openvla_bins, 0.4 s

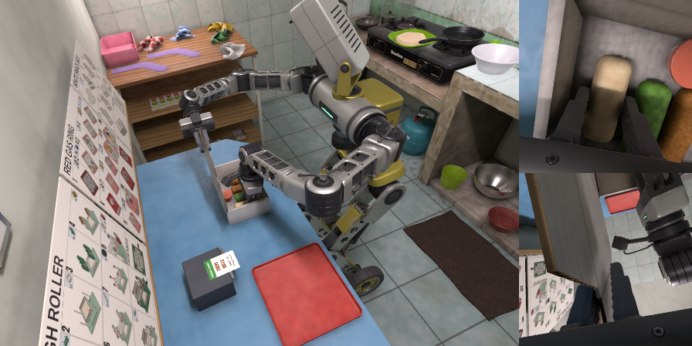R -177 -83 1035, 35 83 -43, 93 -30 19, 13. L -41 103 1081, -8 77 64, -34 -62 71, 34. Base. Camera 832, -9 -73 -68

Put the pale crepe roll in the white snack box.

128 128 128 128 128 128 14 128 128 128 128 128 128 114 128 128 128
